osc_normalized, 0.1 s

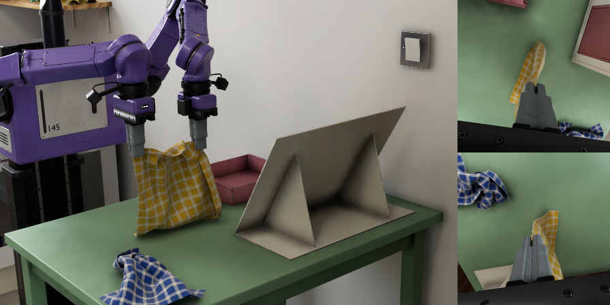R 561 -55 227, 0 0 -100, -100 -1 0, 2. L 537 127 202, 1 0 -100, 100 1 1, 3. Base. Camera 1954 -828 685, -77 57 -28, 60 80 -3

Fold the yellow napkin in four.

[0.004, -0.021, 0.103, 0.000, 0.000, 0.000, 1.00, 0.027, -0.020, 0.091, 0.000, 0.000, 0.000, 1.00, 0.000, 0.000, 0.000]
